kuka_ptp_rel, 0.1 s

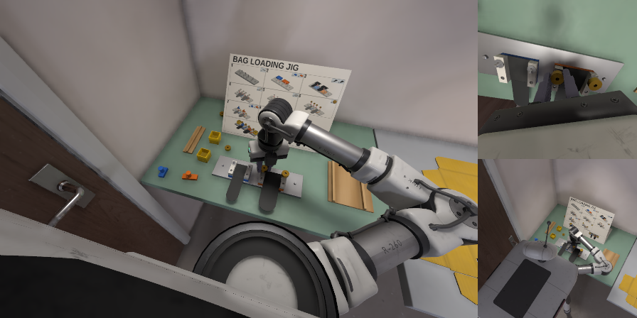R joints 62 86 -84 134 -88 97 -132, 581 28 876, -1 0 -100, 41 -91 -1, 23. Torso joints 593. Base. Camera 241 20 1376, 57 16 -81, 27 -96 0

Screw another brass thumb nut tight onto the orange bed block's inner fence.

PTP_REL {A1 0.10, A2 0.30, A3 -0.13, A4 0.05, A5 0.09, A6 -0.39, A7 11.15}
GRIP(0.2)
